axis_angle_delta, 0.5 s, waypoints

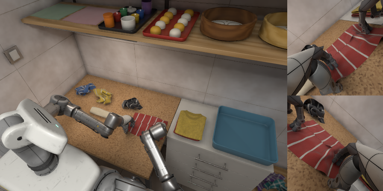R 577 -152 819, -1 -1 -100, 98 22 -1, 49, tips 13 19 134, 26 83 136, 7 83 135, -11 43 71. L 550 48 819, -2 0 -100, -99 10 2, 49, tips 13 -18 134, 25 -83 136, 7 -84 136, -11 -44 71. Base. Camera -28 -374 1806, 64 33 -69, 41 -91 -5

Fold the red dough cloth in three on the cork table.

right position: 0.0 0.0 -0.3; rotation: -0.08 -1.00 0.04 0.2; gripper: 4.9; thumb: 0.0 0.1 0.0; index: 0.0 0.0 0.0; middle: 0.0 0.0 0.0; ring: 0.0 0.0 0.0
left position: 0.0 0.0 -0.4; rotation: -0.15 -0.99 -0.03 0.1; gripper: 4.9; thumb: 0.0 0.0 0.0; ring: 0.0 0.0 0.0
base: 0.0 0.0 0.0
